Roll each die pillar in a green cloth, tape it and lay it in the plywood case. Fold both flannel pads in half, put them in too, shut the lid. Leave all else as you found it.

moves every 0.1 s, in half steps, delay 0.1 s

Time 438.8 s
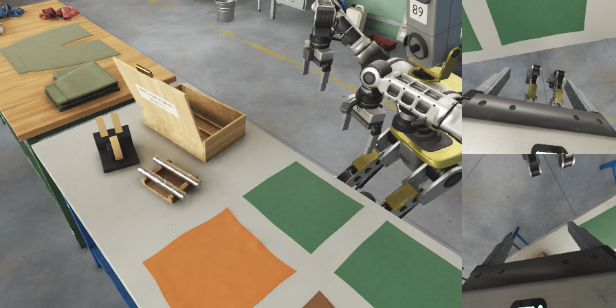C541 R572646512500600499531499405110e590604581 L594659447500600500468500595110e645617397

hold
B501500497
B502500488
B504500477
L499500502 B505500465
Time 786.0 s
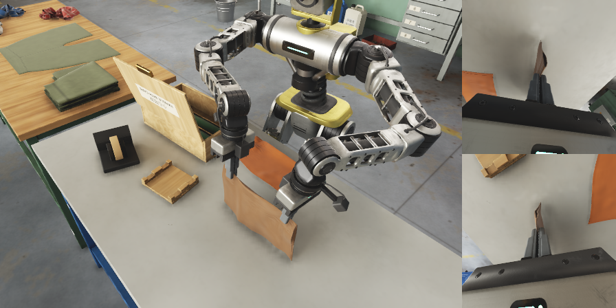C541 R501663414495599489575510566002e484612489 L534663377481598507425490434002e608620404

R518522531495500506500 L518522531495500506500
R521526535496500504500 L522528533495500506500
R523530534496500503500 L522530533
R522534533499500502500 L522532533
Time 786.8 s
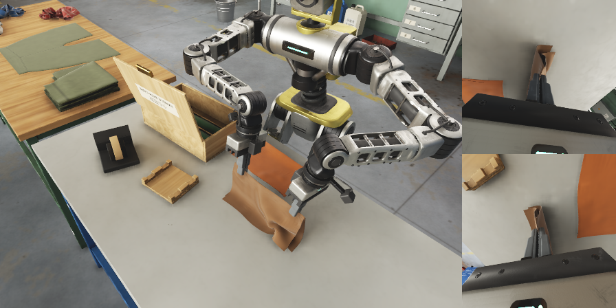C541 R509674427490598485574518565002e475618495 L542674390476597502426484435002e625624407

R522536529504500497500 L522538527504500497500
R521538526504500496500 L521540526504500497500
R520538523504500496500 L521538526504500497500
R520536523504500496500 L520536523504500496500
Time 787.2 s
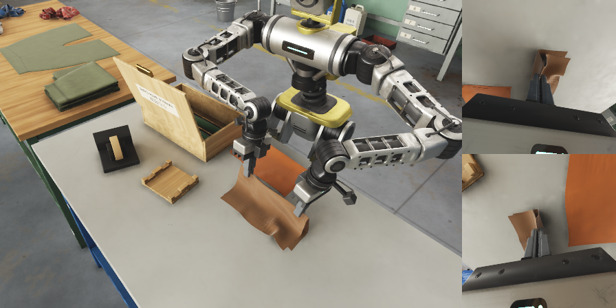C541 R514682433492599487575515565002e474622497 L547682396478597504426486434002e630626409

R516534521 L517534520504500496500
R513530518502500496500 L514530516503500495500
R513528515504500496500 L513526515503500495500
R512526512504500496500 L512524512504500496500
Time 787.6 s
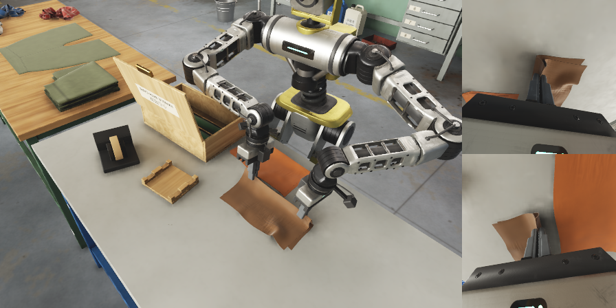C541 R518690438495599489575511565002e474626498 L551690400481598507425490434002e632628410

R511520510504500496500 L509520509
R505512507 L506514505501500498500
R501508503 L503506504501500498500
hold
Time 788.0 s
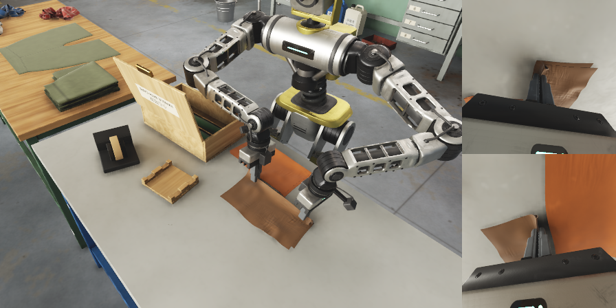C541 R520694440498600492575507566002e474629498 L553694403484598509425493434002e632629410

hold
hold
R498488499 L497490496
R496476496 L496478496497500501500
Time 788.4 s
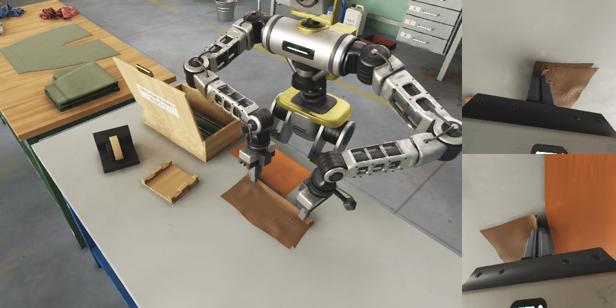C541 R520694440498600492575507566002e474629498 L553694403484598509425494434002e632629410

R492462494497498501500 L492462494496500503500
R490450493496498503500 L490448493496500504500
R491440496496500503500 L491440496497500505500
R492434498497500505500e490456502 L491434500497500505500
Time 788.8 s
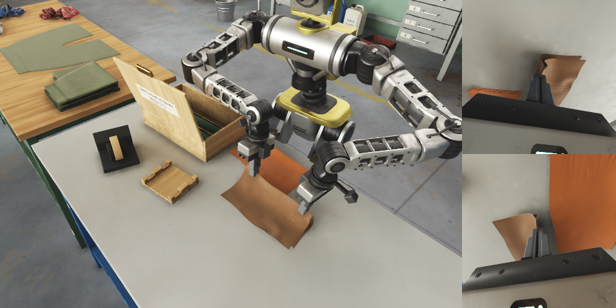C541 R518685439497599490575509566002e473626498 L551685401482598506425490434002e632627410

R492426503497500505500 L490428502496500504500
R490422506496500504500 L491422505496500504500
R487420509496500504500 L489418508496500504500e494474495
R486420511497500505500 L485418513496500504500e490472493
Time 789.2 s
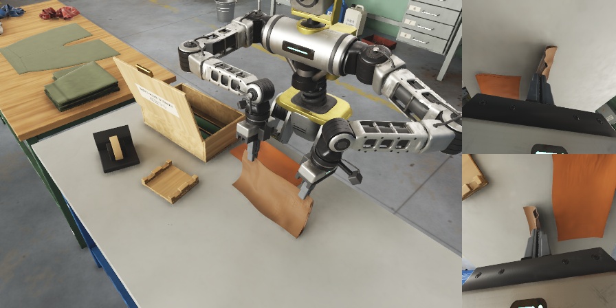C541 R516669440493599487574514566002e471616499 L549669402478597504426486434002e632623410

R485424517497500505500 L482424518496500504500
R481428524 L481428524
R476430535496498503500 L477430538498500504500
R471432546 L472432548498498504500
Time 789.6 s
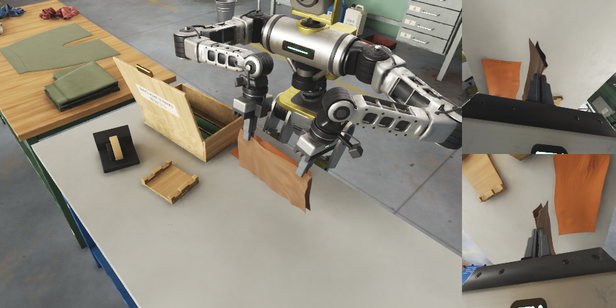C541 R513652444490598485574517565002e468608502 L545652407475597501426482435002e629618408

R467438557498498504500 L469440558
R463448562 L464448563497498501500
R459464565499498502500e464480563 L463464566496498503500
R456478565499498502500 L459476569
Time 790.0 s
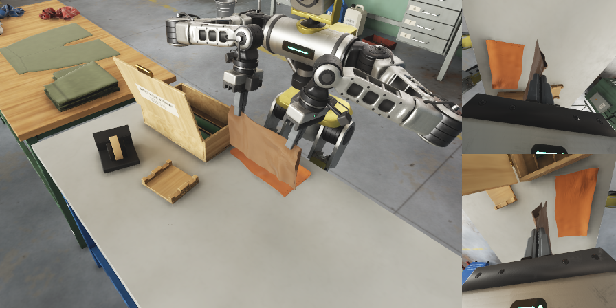C541 R505640456489598482572520566002e461602512 L538640419474597499428480434002e620614405

R455486569499498502500 L456486572499498502500e436480493
R448488573499498502500 L451490576499498502500e426478497
R444490577498498504500 L449490580498498504500
R443492579498498504500 L447492581498496504500
